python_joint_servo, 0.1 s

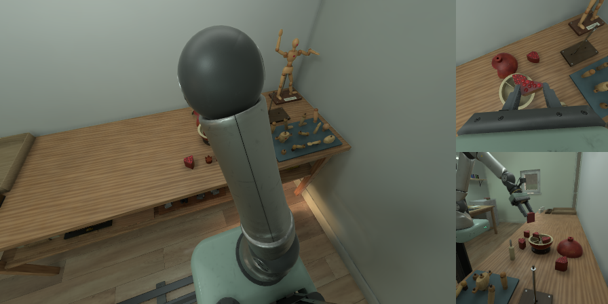R joints -34 21 -43 114 5 15 16, 604 -69 255, 55 -24 -80, -40 -92 0, 45. Torso joints 482. Camera 3 125 736, 57 -20 -79, -33 -94 0
arm.servo_j([-0.596, 0.365, -0.748, 1.992, 0.092, 0.261, 0.287])
arm.gripper.move(0.045)
torso.move(0.482)

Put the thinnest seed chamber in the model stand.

arm.servo_j([-0.752, 0.506, -0.905, 1.894, 0.110, 0.349, 0.509])
arm.gripper.move(0.035)
